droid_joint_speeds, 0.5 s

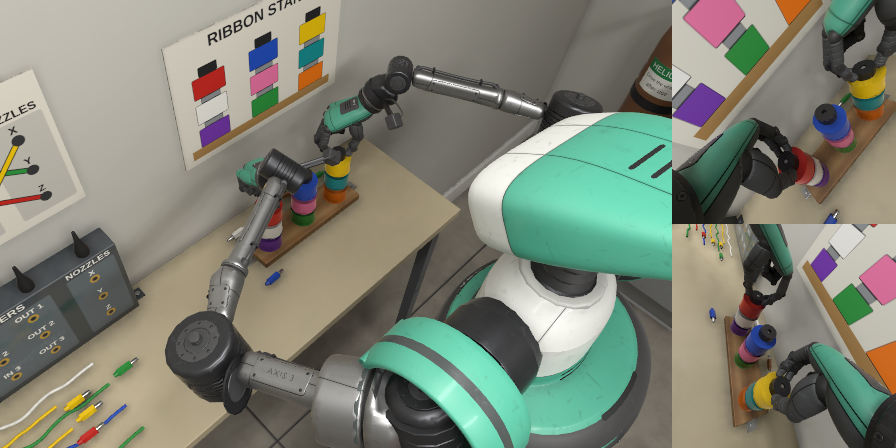R joints 60 53 -60 92 82 -59 -18, 540 -194 163, 0 -1 -100, 66 75 -1, 24, tips 15 27 124, 23 65 125, 6 67 125, -10 40 61, -21 39 55. L joints 71 28 -77 94 45 -68 50, 541 5 164, 0 1 -100, -95 31 0, 24, tips 16 -28 124, 24 -67 125, 6 -67 124, -9 -40 61, -21 -40 56. Torso joints 363. Base. Camera -37 485 1081, 39 -46 -80, -71 -70 7

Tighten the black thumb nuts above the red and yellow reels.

[-0.03, 0.05, -0.04, 0.26, -0.63, -0.01, 1.08, 0.91, 0.003, 0.011, -0.008, -0.001, -0.004, -0.002, 0.000, -0.005, -0.004, 0.000, 0.001, -0.008, -0.001, 0.002, -0.004, 0.01, 0.08, 0.04, -0.11, 0.50, 0.32, -0.94, 0.91, -0.002, -0.003, -0.001, 0.000, 0.000, 0.000, 0.000, 0.000, 0.000, 0.000, 0.001, -0.005, -0.001, 0.001, -0.006, 0.000, 0.000, 0.000, 0.000]
